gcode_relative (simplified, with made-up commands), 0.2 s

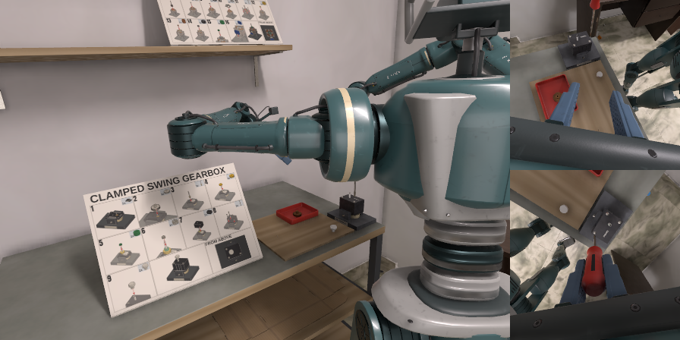R 441 73 247, -1 -1 -100, 99 -17 -1, 22. L 409 304 262, 1 -70 -71, -100 -1 -1, 42. Base. Camera -549 346 530, 95 6 -30, 5 -100 -6

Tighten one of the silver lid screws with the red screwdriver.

T1 G91 G1 X-0.5 Y0.4 Z-5.2 A0.0 B0.0 C0.0 S0.0
